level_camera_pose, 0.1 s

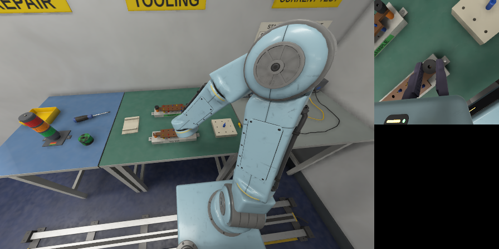R 43 500 409, 27 76 59, 91 1 -42, 25. Base. Camera 585, 0 77 64, 100 0 0
R511625352527576559591501458025 B500500500

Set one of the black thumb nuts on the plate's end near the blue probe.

R509625350526577559591500460015
